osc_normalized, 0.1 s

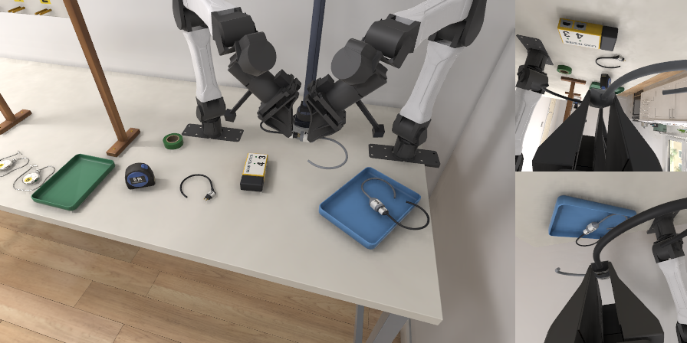R 266 -27 188, 0 73 -68, -100 -1 -1, 17. L 268 32 186, 0 -72 -70, 100 0 1, 23. Camera 879 46 630, -71 -17 -68, -21 98 -2

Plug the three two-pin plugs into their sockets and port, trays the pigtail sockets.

[0.003, 0.007, 0.006, 0.009, 0.002, -0.005, 0.82, 0.003, -0.006, 0.006, -0.008, -0.003, 0.001, 0.66]
